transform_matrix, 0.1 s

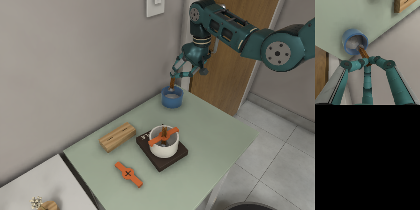R 589 -196 141, 54 11 -84, 82 17 55, 2, tips 0 -6 151, 9 5 153, -10 6 153. Camera 350 416 558, 34 -67 -66, -89 -46 1
matrix: -0.201 0.820 0.536 0.589 0.980 0.169 0.109 -0.196 -0.001 0.547 -0.837 0.141; gripper: 0.002; thumb: 0.000 -0.006 0.151; index: 0.009 0.005 0.153; middle: -0.010 0.006 0.153

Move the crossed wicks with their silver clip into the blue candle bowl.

matrix: -0.202 0.822 0.533 0.589 0.979 0.169 0.110 -0.196 0.000 0.544 -0.839 0.139; gripper: 0.000; thumb: 0.000 -0.002 0.149; index: -0.005 0.000 0.145; middle: 0.005 0.000 0.144
